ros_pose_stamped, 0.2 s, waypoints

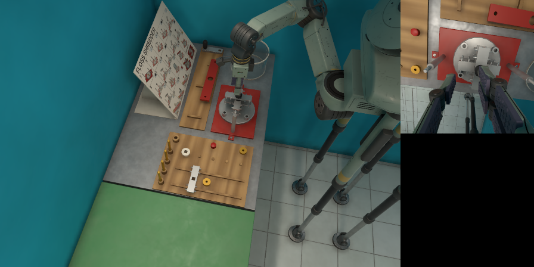R 578 -31 1001, 0 0 -100, 14 -99 0, 36. Base. Camera 534 832 2009, 11 -52 -84, -98 -21 0
pose: {position: {x: 0.5784, y: -0.0311, z: 1.0014}, orientation: {x: -0.998, y: -0.069, z: -0.002, w: 0.001}}
gripper: {position: 0.0355}
base: {forward: 0.0000, left: 0.0000, turn_left: 0.000}

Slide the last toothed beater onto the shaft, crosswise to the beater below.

pose: {position: {x: 0.5907, y: 0.0083, z: 0.9876}, orientation: {x: -0.988, y: -0.156, z: -0.002, w: 0.001}}
base: {forward: 0.0001, left: 0.0000, turn_left: 0.000}
